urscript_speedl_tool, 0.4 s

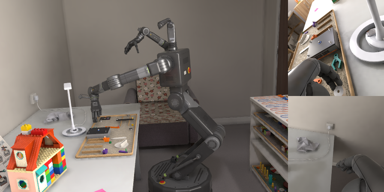R -123 218 2478, -12 91 -40, -96 0 29, 96, tips 15 -12 123, 21 106 124, 4 106 125, -13 107 122, -28 104 102. L -405 651 1963, 0 100 0, -22 0 98, 17, tips 15 -30 124, 24 -63 125, 6 -62 125, -10 -41 57, -22 -41 52. Base. Camera 696, -2 24 97, 100 7 0

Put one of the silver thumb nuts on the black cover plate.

speedl(in_tool([0.000, 0.000, 0.000, 0.00, 0.00, 0.00]), a=5) # right
rq_move(0) # right
set_thumb([0.000, 0.000, 0.000]) # right
set_index([0.000, 0.000, 0.000]) # right
set_middle([0.000, 0.000, 0.000]) # right
set_ring([0.000, 0.000, 0.000]) # right
set_little([0.000, 0.000, 0.000]) # right
speedl(in_tool([-0.011, -0.016, -0.031, -0.09, 0.00, 0.09]), a=5) # left
rq_move(248) # left
set_thumb([0.000, 0.000, 0.000]) # left
set_index([0.000, 0.000, 0.000]) # left
set_middle([0.000, 0.000, 0.000]) # left
set_ring([-0.002, -0.002, -0.002]) # left
set_little([-0.001, -0.004, -0.004]) # left
set_base([0.000, 0.000, 0.000])
